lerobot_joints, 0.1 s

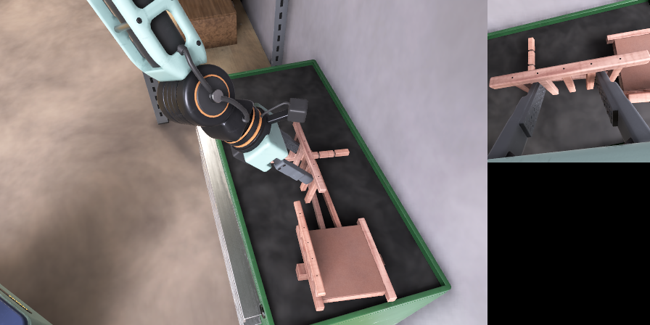R joints 16 92 -31 80 -3 -25 -135, 547 -461 110, 41 -54 -73, -75 -66 6, 58. Torso joints 24. Camera 202 -554 584, 51 30 -81, 51 -86 -1
{"j1.pos": 15.8, "j2.pos": 92.2, "j3.pos": -31.4, "j4.pos": 79.8, "j5.pos": -2.9, "j6.pos": -24.9, "j7.pos": -134.5, "grip.pos": 72, "t1.pos": 24.5}

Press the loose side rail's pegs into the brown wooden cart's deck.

{"j1.pos": 22.3, "j2.pos": 92.4, "j3.pos": -31.0, "j4.pos": 75.1, "j5.pos": -7.0, "j6.pos": -22.7, "j7.pos": -135.3, "grip.pos": 60, "t1.pos": 24.5}
